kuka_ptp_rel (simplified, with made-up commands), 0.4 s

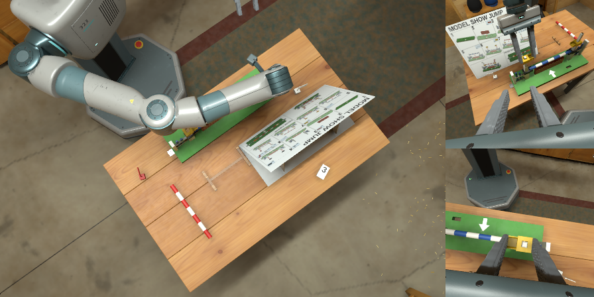R joints 97 -5 -90 48 -65 99 -103, 632 104 1018, -32 13 -94, 37 93 0, 48. L joints 80 69 -45 132 -84 81 24, 508 262 1151, 49 -42 -77, -64 -76 0, 44. Torso joints 668. Base. Camera 760 -302 2292, -7 12 -99, 85 53 1

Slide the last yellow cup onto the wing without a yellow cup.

R: PTP_REL {A1 -0.77, A2 0.16, A3 -0.28, A4 0.36, A5 -0.44, A6 -0.70, A7 -0.10}
R: GRIP(38.1)
